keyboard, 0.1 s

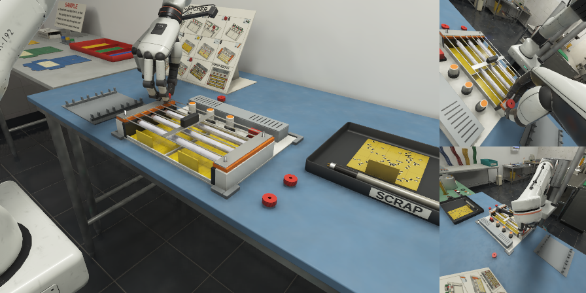R -147 296 808, -1 100 0, -37 0 -93, 26, tips 20 43 176, 34 91 178, 8 89 178, -14 61 80, -31 59 72. Base. Camera 380, 1 50 86, 100 -1 0

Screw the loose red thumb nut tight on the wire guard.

> r2 s1 q11 z10 middle 1 0 0 ring 0 1 5 little -1 0 -1
